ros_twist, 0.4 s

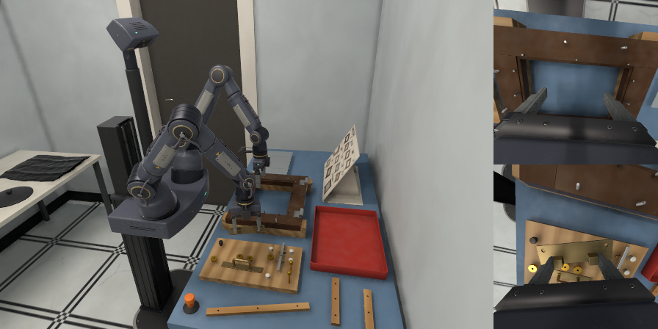R 423 -134 117, 0 0 -100, 95 31 0, 80. L 412 199 153, 0 0 -100, 0 100 0, 110. Base. Camera 705 -1111 907, -24 86 -45, 97 24 -5

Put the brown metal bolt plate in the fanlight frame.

right_twist: {linear: {x: 0.005, y: 0.027, z: 0.008}, angular: {x: 0.00, y: 0.00, z: 0.72}}
right_gripper: {position: 0.068}
left_twist: {linear: {x: 0.000, y: 0.000, z: 0.000}, angular: {x: 0.00, y: 0.00, z: 0.00}}
left_gripper: {position: 0.110}
cmd_vel: {linear: {x: 0.000, y: 0.000}, angular: {z: 0.000}}
